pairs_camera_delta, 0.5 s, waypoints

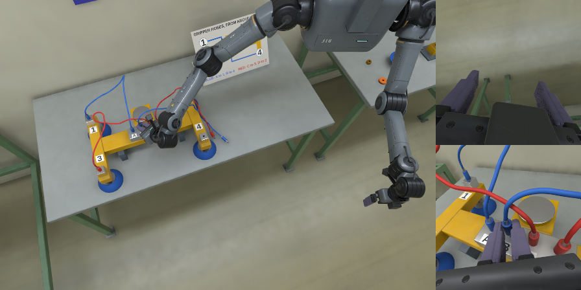R -348 -84 1316, -68 -30 67, 64 -70 33, 15. L 657 236 1178, -1 43 90, -100 0 -1, 94. Base. Camera 1335, 1 -43 -90

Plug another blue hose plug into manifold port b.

R: position x=+0 y=-4 z=-11 rotation rx=+0.1 ry=+0.4 rz=-0.2 grip=-14 | L: position x=+1 y=-1 z=+0 | base forward=+0 left=+0 turn_left=+0.0
